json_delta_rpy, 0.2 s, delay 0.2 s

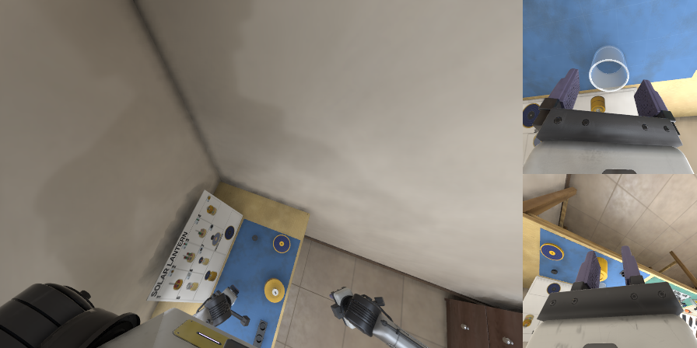R 188 -285 209, -1 1 -100, -76 -65 0, 36. L 27 103 85, 0 0 -100, -94 34 0, 88. Base. Camera 216 21 1014, 39 15 -91, 35 -94 0

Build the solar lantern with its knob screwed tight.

{"left": {"position": {"x": -0.4, "y": 0.2, "z": -19.7}}}
